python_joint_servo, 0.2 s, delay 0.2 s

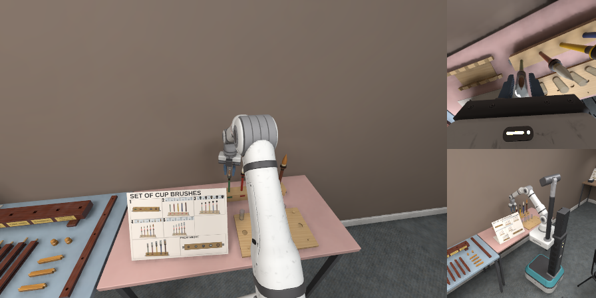R joints 5 42 84 1 55 18, 675 -49 200, -1 1 -100, -38 -92 0, 31. Torso joints 549. Base. Camera 10 131 819, 81 -18 -56, -22 -98 0
arm.servo_j([0.082, 0.739, 1.459, 0.009, 0.957, 0.307])
arm.gripper.move(0.031)
torso.move(0.549)
base.move(0.000, 0.000, 0.000)

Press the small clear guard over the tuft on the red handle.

arm.servo_j([0.076, 0.648, 1.609, 0.010, 0.898, 0.312])
arm.gripper.move(0.041)
